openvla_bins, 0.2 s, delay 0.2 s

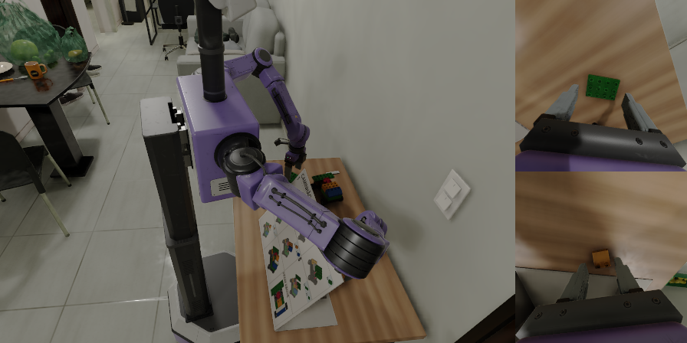R 283 324 987, -20 79 58, 44 60 -67, 48. L 161 -1 1357, -3 75 66, 61 -51 61, 80. Base. Camera 934, 3 -75 -66

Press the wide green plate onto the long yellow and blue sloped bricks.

128 128 128 128 128 128 130 128 131 131 128 127 127 216 128 128 128
